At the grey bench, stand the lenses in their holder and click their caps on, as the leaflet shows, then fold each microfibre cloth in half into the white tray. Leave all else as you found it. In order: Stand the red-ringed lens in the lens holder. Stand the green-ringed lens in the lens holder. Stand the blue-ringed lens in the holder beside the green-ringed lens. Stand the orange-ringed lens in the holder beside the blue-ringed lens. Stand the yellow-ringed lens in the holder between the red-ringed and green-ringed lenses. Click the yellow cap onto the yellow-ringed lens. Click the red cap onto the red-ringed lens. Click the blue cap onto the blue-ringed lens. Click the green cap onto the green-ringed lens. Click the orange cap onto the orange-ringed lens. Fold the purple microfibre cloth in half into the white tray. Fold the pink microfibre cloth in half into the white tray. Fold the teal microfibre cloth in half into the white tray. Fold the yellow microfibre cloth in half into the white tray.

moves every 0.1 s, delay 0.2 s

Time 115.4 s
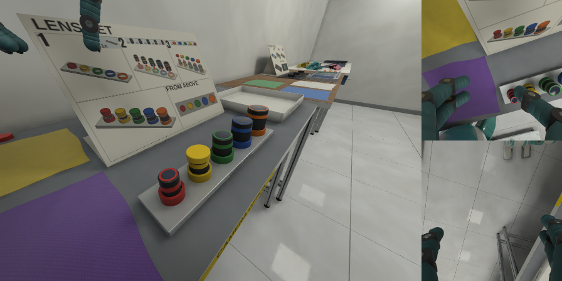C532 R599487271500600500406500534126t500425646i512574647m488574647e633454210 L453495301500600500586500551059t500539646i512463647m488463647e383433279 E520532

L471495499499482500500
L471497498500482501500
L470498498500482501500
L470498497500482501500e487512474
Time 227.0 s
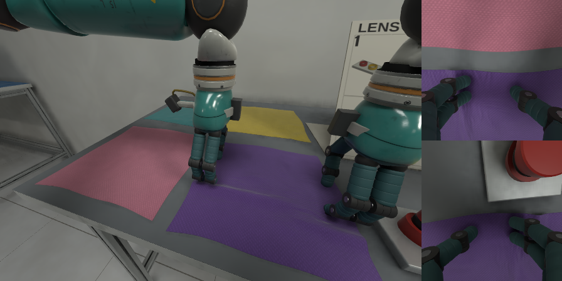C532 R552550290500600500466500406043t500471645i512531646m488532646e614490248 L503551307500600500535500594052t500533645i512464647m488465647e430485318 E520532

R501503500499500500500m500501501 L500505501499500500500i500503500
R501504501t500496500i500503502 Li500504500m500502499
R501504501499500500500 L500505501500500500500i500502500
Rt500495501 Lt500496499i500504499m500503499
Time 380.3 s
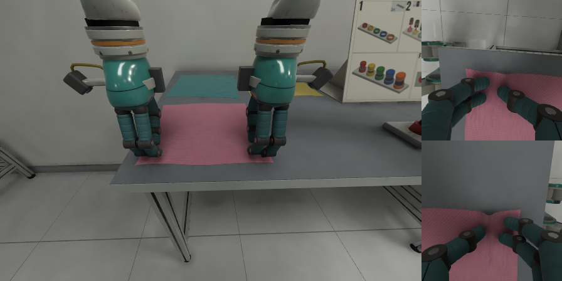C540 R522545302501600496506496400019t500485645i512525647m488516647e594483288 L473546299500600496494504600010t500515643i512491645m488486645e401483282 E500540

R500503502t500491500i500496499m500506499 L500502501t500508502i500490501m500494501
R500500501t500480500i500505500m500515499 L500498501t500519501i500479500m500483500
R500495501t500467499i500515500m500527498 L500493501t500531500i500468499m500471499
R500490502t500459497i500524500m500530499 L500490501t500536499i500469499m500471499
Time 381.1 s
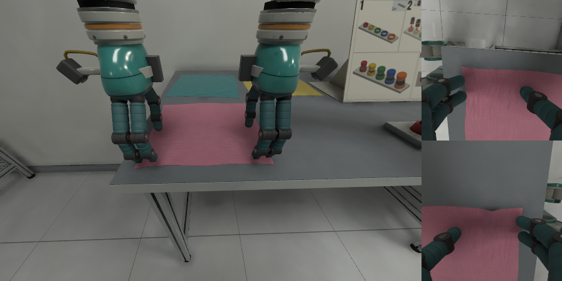C540 R522541303500600497506497400081t500447644i512543647m488546646e595481287 L473542300500600497494503600078t500550645i512454646m488455646e401481282 E500540

R500499516 L500499516t500499500
R501500517501500500500 L500499516501500500500
R501500516 L500499517
R501500516 L500500517
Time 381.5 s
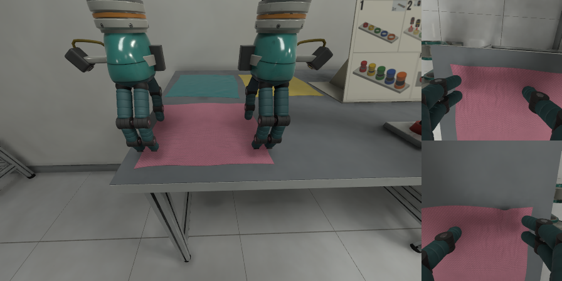C540 R522539309500600496506496400080t500450646i512548647m488548646e593479288 L473540306500600496494504600081t500550645i512452646m488452646e402480283 E500540

R501500517 L500501516
R501501516501500500500 L500501515
R501502513 L500502513501500500500
R501505507 L500505508
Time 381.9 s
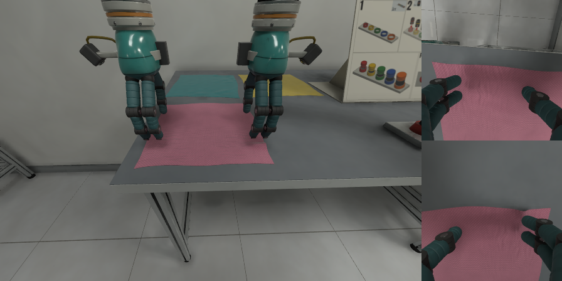C540 R523539316500600497506497400080t500451646i512548647m488548646e592479289 L473540313500600497494503600081t500550645i512452646m488452646e404479285 E500540

R500507503 L500507504
hold
R500502500
hold
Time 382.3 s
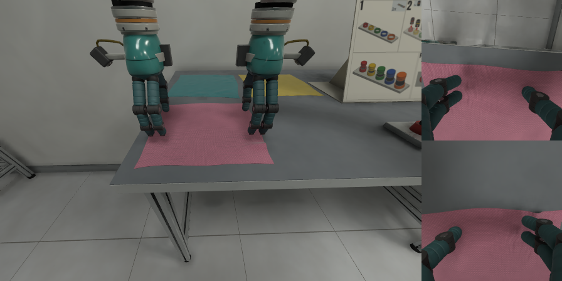C540 R523541320500600498506498400080t500451646i512548647m488548646e591479290 L473542317500600498494502600081t500550645i512452646m488452646e406480285 E500540

L500501500
hold
R500502502 L500503501
R500504504 L500504502
R499505505 L500505502
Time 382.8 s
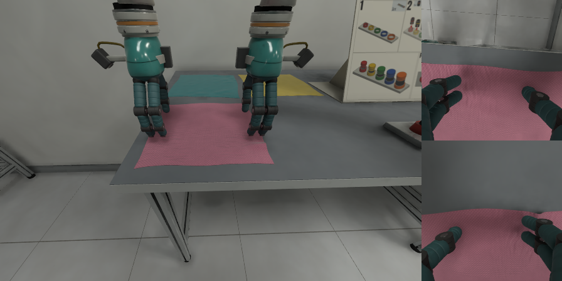C540 R523541320500600498506498400080t500451646i512548647m488548646e590480290 L473542317500600498494502600081t500550645i512452646m488452646e406480285 E500540

R499505504 L500505502
R500505503 L500505502
R500504502 L500504501
R500504501 L500504500
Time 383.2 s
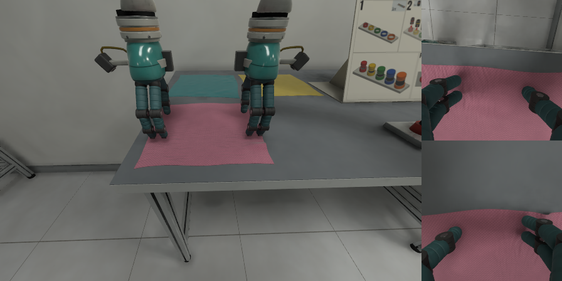C540 R523543322500600498506498400080t500451646i512548647m488548646e589480290 L473544318500600498494502600081t500550645i512452646m488452646e406481285 E500540

R500504501 L500503500
R500503501 L500503500
R500504500 L500503500
Ri500499500
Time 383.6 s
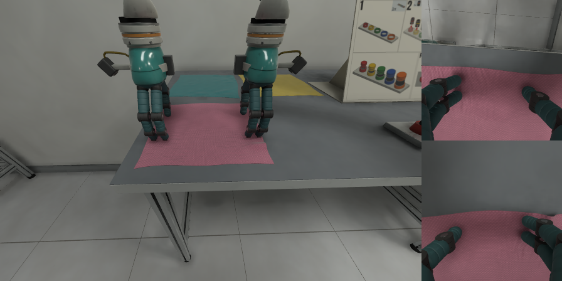C540 R523544322500600498506498400080t500451646i512548647m488548646e589481290 L473546318500600498494502600081t500550645i512452646m488452646e406482285 E500540

hold
Li500500501
Lt500499501
Lm500500501
L500503500i500501501
hold
L499504500i500501500
hold
Ri500498500 Lm500500499
Rm500500501
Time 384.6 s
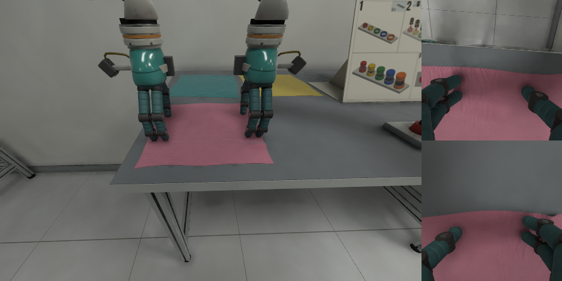C540 R523545323500600498505498400080t500451646i512548646m488548646e589481290 L473546319500600498494502600081t500549646i512452647m488452647e406482285 E500540

Rt500504500i500495501m500495501 Lt500496500i500504500m500503500
Rt500505500i500494500 Li500505500m500505500
Rm500495500 Lm500506500
Lt500496500
Rt500504500i500495500 Li500505500m500505500
Ri500495500m500495500 Lt500495500m500505500
Rm500499500 Lt500500499i500501500m500505500
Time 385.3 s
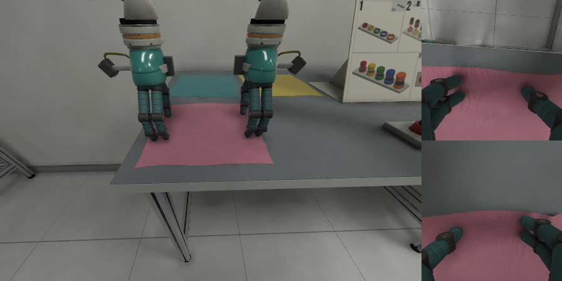C540 R523545323500600498506498400076t500452645i512545646m488547646e589481290 L473546319500600499494501600078t500549646i512452646m488456646e406482285 E500540

Rt500505500i500495500 Lt500501500m500505500
Ri500495500 Lt500500501
Rt500501500 Lt500499500m500505500
Rt500499500m500499500 Lm500505500
Rt500503500i500498500m500497500 Lm500505500
Rt500507500i500495500m500495500
Rt500510500i500493500m500493500
Rt500510500i500492500m500493500
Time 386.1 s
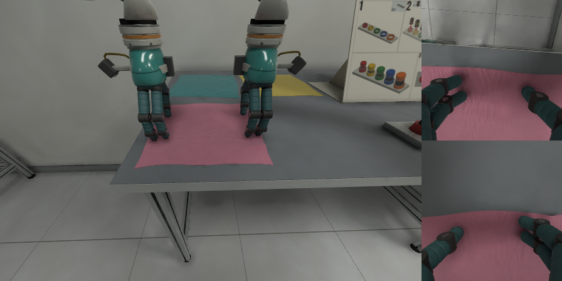C540 R523545322500600498506498400075t500453645i512543646m488547646e589481290 L473546318500600498494502600077t500549645i512453646m488459646e406482285 E500540

Rt500509499i500492500m500493500
Rt500509499i500491500m500493500 Lm500501500
Rt500509499i500491500m500493500 Lt500495500i500503500m500503500
Rt500507500i500490500m500493500 Lt500491500i500506500m500506500
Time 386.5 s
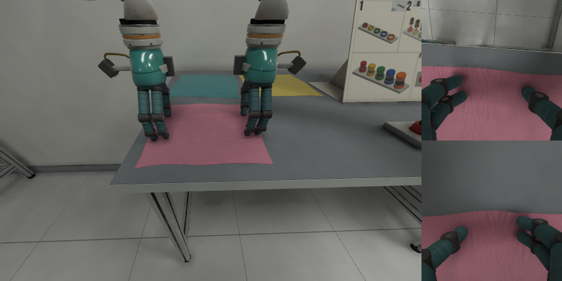C540 R522545322500600498506498400063t500461645i512540646m488541646e589481290 L473546318500600498494502600077t500549645i512453646m488459646e406482285 E500540

Rt500506500i500490500m500493500 Lt500489500i500508500m500507500
Rt500506499i500489499m500493499 Lt500490500m500508500
Rt500506499i500489499m500493499 Lt500491500i500507500m500509500
Rt500506499i500489499 Lt500491500i500507500m500509500
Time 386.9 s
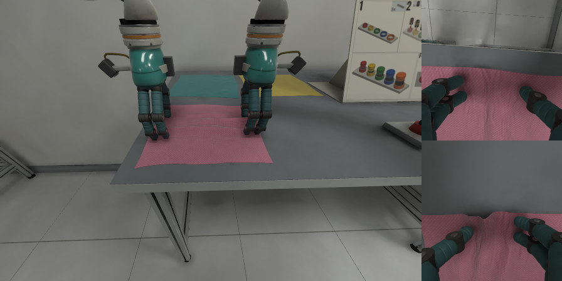C540 R522545322500600498506498400051t500467645i512536646m488535646e589481290 L473546319500600498494502600069t500544645i512457646m488460646e406482285 E500540

Rt500505500i500489499m500496500 Lt500492499i500507500m500509499
Rt500504500i500489499m500496500 Lt500492499i500507500m500510499
Rt500504500i500488499m500496500 Lt500492499i500506500m500509499
Rt500504500m500496500 Lt500493500i500508500m500507500
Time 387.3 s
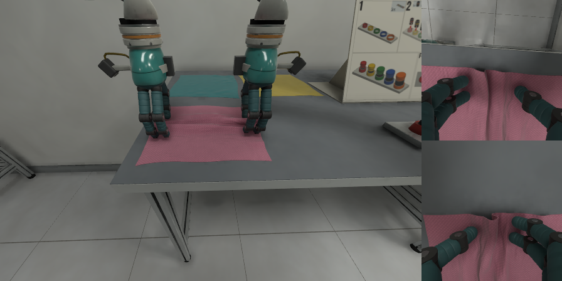C540 R522545322500600497506497400042t500473644i512534646m488530646e589481290 L473546319500600498494502600058t500538645i512462646m488464646e406482285 E500540

Rt500504500i500491500m500496500 Lt500493500i500509500m500505500
Rt500505499i500492499m500496499 Li500510500m500504500
Rt500505499i500493499m500496500 Lt500493499i500510499m500504499
Rt500505499i500493499m500496500 Lt500494499i500510499m500504499
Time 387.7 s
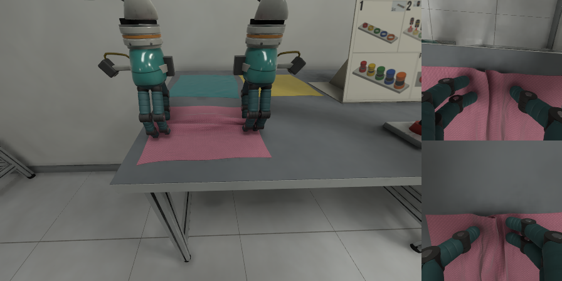C540 R522545323500600498506498400032t500476644i512525646m488525645e589481290 L473546318500600498494502600046t500532645i512464646m488475646e406482285 E500540

Lt500494499i500511499m500504500
Rt500503500i500493500m500497500 Lm500503500
Rt500503500i500494500m500497500 Lt500496499i500510499m500503500
Ri500494500m500496500 Lt500497500i500511499m500503500
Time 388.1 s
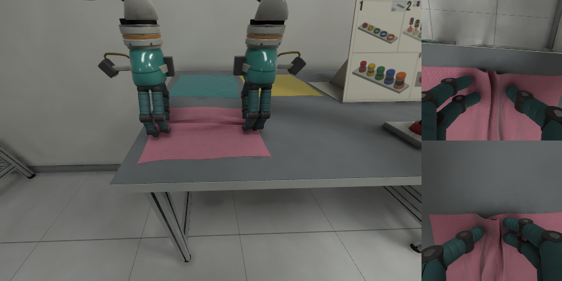C540 R522545322500600498506498400024t500481643i512522645m488522645e589481290 L473546318500600498494502600037t500527644i512466646m488478645e406482285 E500540

Rt500503500i500493499m500496500 Lt500497500
Ri500493499 Li500511499m500502500
Rt500503500i500493499m500497500 Lt500497500i500511499m500502500
Ri500493499m500497500 Lm500503500
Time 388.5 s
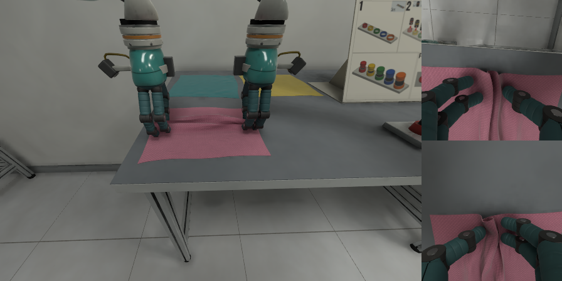C540 R522545322500600497506497400018t500484643i512520646m488519645e589481290 L473546318500600497494503600031t500523644i512468646m488482645e407482285 E500540

Rt500503500i500493499 Lt500497500i500510499
Ri500493499m500497500 Lt500497500m500503500
Rt500502499i500493499 Lt500497499i500509499
Rt500502499i500493499m500497499 Lt500496499i500508499m500503499
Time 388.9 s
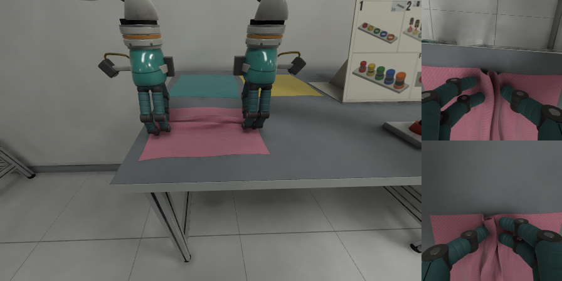C540 R522545322500600497506497400012t500487643i512517645m488516645e589481290 L473546318500600498494502600026t500521644i512472646m488484645e406482285 E500540

Rt500502499m500496499 Li500508499
Rt500502500 Lm500502500
Ri500498500
Rm500497500 Lt500499500i500508499m500502500
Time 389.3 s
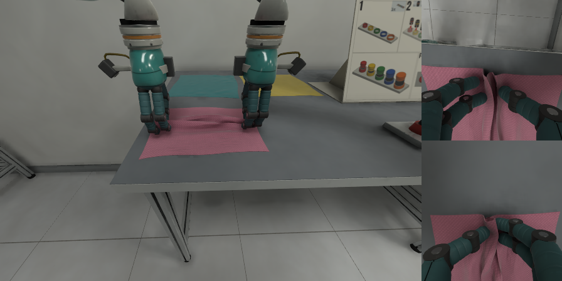C540 R522545322500600498506498400006t500489643i512510645m488515645e589481290 L473546318500600498494502600019t500517643i512476646m488487644e406482285 E500540

Rt500502500i500498500m500497500 Lt500498500
Ri500497500m500497500
Lt500498500i500507499m500502500
Rt500502499i500497499m500497499
Ri500496499m500497499 Li500507499
Lt500499500i500508499m500501500
Rt500502500m500498500 Lm500501500
Rt500503499i500496499m500498499 Lt500497499i500508499m500502499
Rt500508497i500492497m500494498 Lt500493498i500512498m500506498
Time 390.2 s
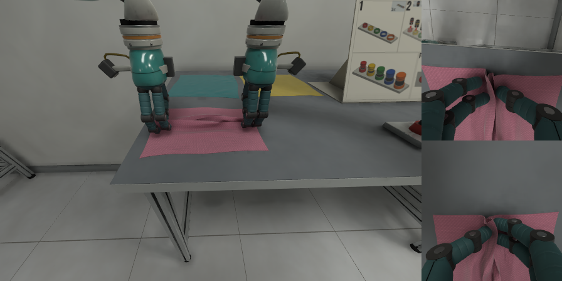C540 R522545322500600498506498400001t500492643i512509645m488510645e589481290 L473546318500600498494502600011t500514643i512480645m488491645e406482285 E500540

Rt500509496m500493497 L500502502t500492497i500512497m500506498
R500501501i500492497m500493498 L500501502i500511497m500506498
R501500501i500491497 Lt500494498i500507498m500505499
L499499501i500505499
L499499500m500506498
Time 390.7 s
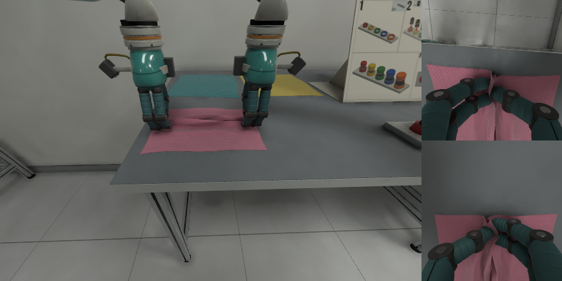C540 R522545322500600498506498400000t500494642i512508645m488508644e589481290 L473547318500600498494502600000t500508641i512491643m488495643e407482285 E500540

R500500500m500494498 L500499500t500494498i500505499
Rt500508497 L500500500t500493498m500507498
Ri500491497
Rt500509496 Lt500493497i500505498
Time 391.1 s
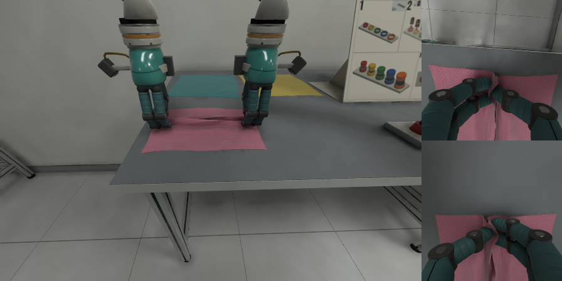C540 R523544322500600498506498400000t500493642i512507645m488507644e589481290 L473546319500600498494502600000t500508642i512492644m488495644e406482285 E500540

Rm500494498 Lt500492497i500506498m500508497
Ri500490496 Lm500509497
hold
Lt500491496i500507498
Rm500494497 Lm500509496
Rt500510495 L499502500
Li500507497m500510496
Lt500490496
hold
R501500500 L500500500
R501497500 L500497500
R500494500500499500500 L500494500500499500500i500508497
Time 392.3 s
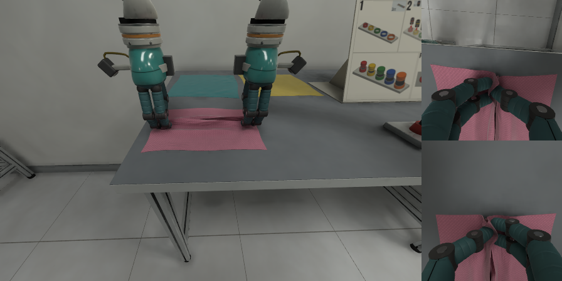C540 R523544322500600498506498400000t500493643i512507646m488507644e589481290 L473546318500600498494502600000t500507643i512493645m488496646e406482285 E500540

R500492501t500510496 L499492500
R500492500 L499492500t500489495m500511495
R500492500500499500500 L500492500500499500500
R500492500m500493498 L500493500
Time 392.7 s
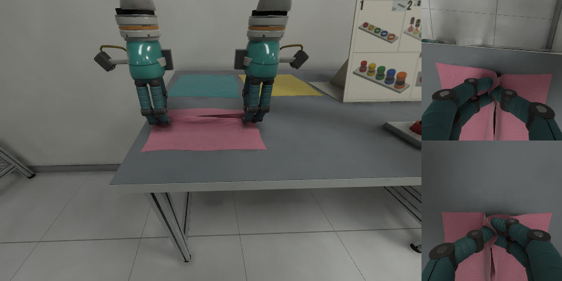C540 R523542322500600498506498400000t500494643i512507646m488507644e589480290 L473543318500600498494502600000t500507644i512493645m488496646e406481285 E500540

R500493500t500510495 L500493500
R500493500 L500492500
R501492500i500489496m500493497 L500492500
R501491500501500500500 L500491500
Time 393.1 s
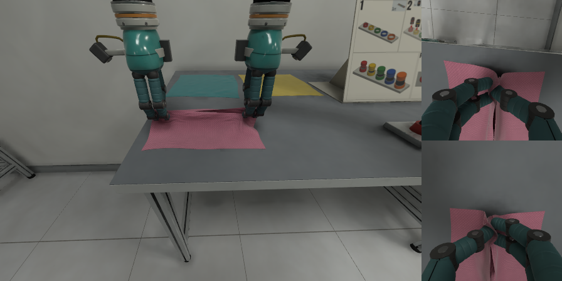C540 R522538322500600498507498400000t500494643i512507646m488507645e590478290 L473540318500600498493502600000t500507644i512493645m488496646e406479285 E500540

R500488500502500500500e503490501 L500489500501500500500
R500486499502500500500i500489495m500493497 L500487500502500500500e497489501
R500485499502500500500t500511495 L500485500503500500500
R500485500502501500500 L500484500503500500500
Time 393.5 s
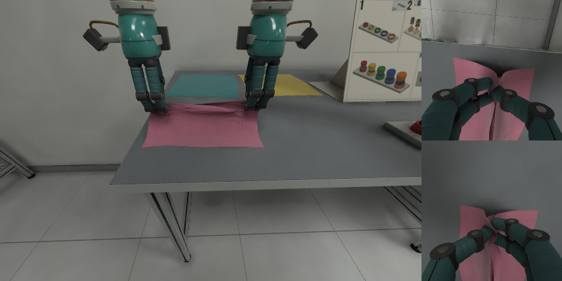C540 R523533322500600500507500400000t500494644i512507646m488506645e591474291 L473534318500600500493500600000t500507644i512493645m488496646e405475286 E500540

R500485499502501500500 L500485500502500500500
R500485499502500500500 L500485500502500501500
R500485500502500500500 L500485500502501501500
R500485500502501500500 L500485501502501500500
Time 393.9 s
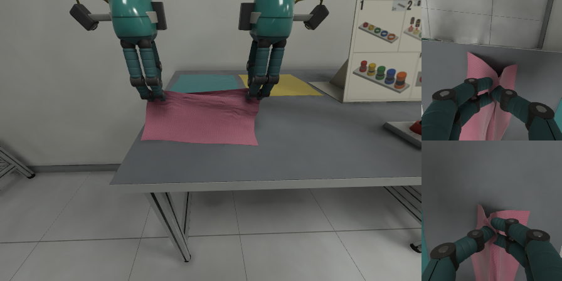C540 R523527322500600503507503400000t500494644i512507646m488506645e591472291 L473528319500600504493496600000t500507644i512493645m488496646e404472286 E500540

R501485500503501500500 L500485501502500500500
R501485501504500500500 L501485501503500500500
R502484501506501501500 L502484502506501500500
R502484501507501501500 L502483503508501500500
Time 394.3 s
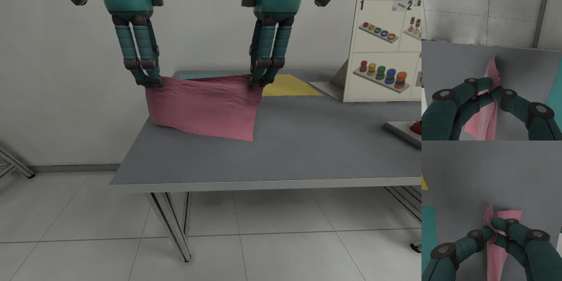C540 R524519322500600508504508400000t500494644i512507646m488506645e593467289 L474521320500600507496493600000t500507644i512493645m488496646e405468290 E500540

R502484502508501500500 L502483503508501500500
R502484502508501500500 L502484504508501501500
R502484502508501500500 L502484505508501501500
R502483502508501500500 L502483505508502500500
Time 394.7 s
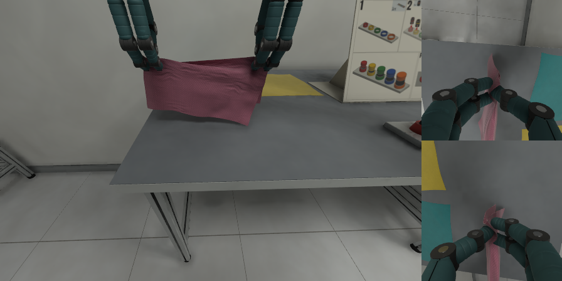C540 R524512323499598521504521402000t500494644i512507646m488506645e595464290 L474513321499598520495480598000t500507644i512493645m488496646e403464287 E500540

R502483503508501500500 L502483504509502500500
R502484502508501500500 L502483504509501500500
R503484502508501501500 L502484504508501500500
R503485502507501501500 L503485504507501500500
